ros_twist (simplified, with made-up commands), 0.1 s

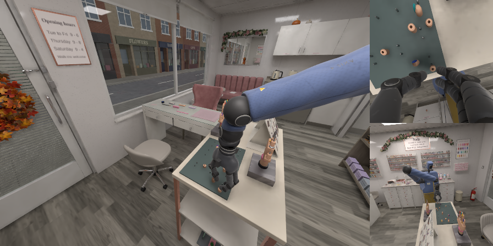R 543 3 918, 0 0 -100, -57 -82 -1, 19, tips 0 -22 177, 15 20 178, -15 20 178. Camera 142 28 1413, 83 30 -47, 34 -94 0

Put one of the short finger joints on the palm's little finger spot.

twist: {linear: {x: 0.004, y: -0.002, z: -0.038}, angular: {x: 0.00, y: 0.00, z: 0.00}}
gripper: {position: 0.019}
thumb: {thumb_x: 0.000, thumb_y: 0.000, thumb_z: 0.000}
index: {index_x: 0.000, index_y: 0.000, index_z: 0.000}
middle: {middle_x: 0.000, middle_y: 0.000, middle_z: 0.000}
